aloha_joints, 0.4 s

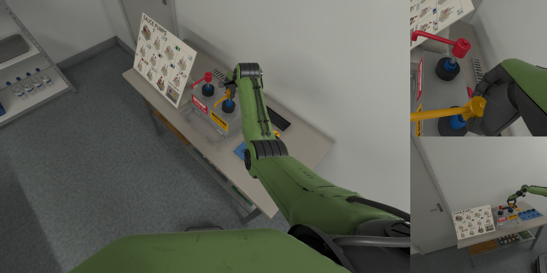R joints 38 -2 59 -60 -5, 692 -137 245, 0 -3 -100, 100 8 0, 29, tips 15 25 124, 24 69 125, 6 69 125, -10 41 60. Torso joints 917. Base. Camera 117 -3 875, 50 -2 -87, -4 -100 0
[0.670, -0.029, 1.033, -1.055, -0.083, 0.30, 0.015, 0.025, 0.124, 0.024, 0.069, 0.125, 0.006, 0.069, 0.125, -0.010, 0.041, 0.060, 0.917, 0.000, 0.000, 0.000]

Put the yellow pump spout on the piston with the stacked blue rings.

[0.670, -0.028, 1.033, -1.055, -0.083, 0.40, 0.015, 0.020, 0.124, 0.024, 0.074, 0.125, 0.006, 0.073, 0.125, -0.010, 0.041, 0.062, 0.917, 0.000, 0.000, 0.000]
